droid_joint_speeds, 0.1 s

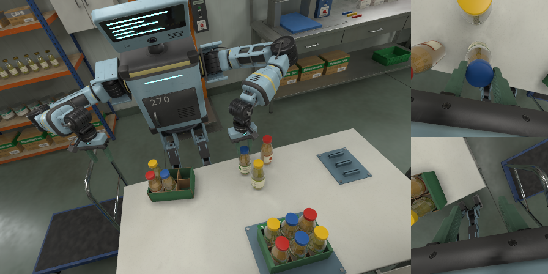R joints 84 73 -60 132 89 -100 69, 345 -324 238, 9 -1 -100, -20 -98 -1, 60. L joints 126 55 -126 121 89 -68 66, 406 276 159, 9 1 -100, 6 -100 0, 39. Torso joints 499. Base. Camera 1046 101 878, -73 2 -68, 17 97 -15

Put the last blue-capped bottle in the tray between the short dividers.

[0.00, 0.00, 0.00, -0.01, 0.00, 0.00, -0.01, 0.45, 0.07, -0.13, 0.14, 0.01, 0.20, -0.12, -0.09, 1.00, 0.000, 0.000, 0.000, 0.00]
